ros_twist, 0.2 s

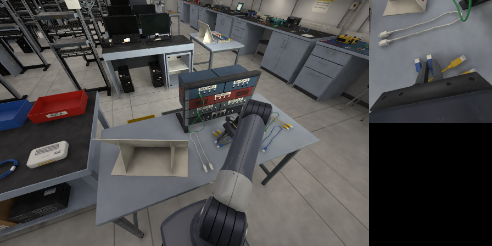R 478 -288 26, 3 68 -74, 100 -4 1, 13. Base. Head -20 45. Camera 18 124 753, 66 -24 -71, -34 -94 0

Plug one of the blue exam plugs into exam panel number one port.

twist: {linear: {x: 0.005, y: 0.001, z: 0.079}, angular: {x: 0.00, y: 0.01, z: -0.13}}
gripper: {position: 0.000}
cmd_vel: {linear: {x: 0.000, y: 0.000}, angular: {z: 0.00}}
head: {pan: 0.00, tilt: 0.00}
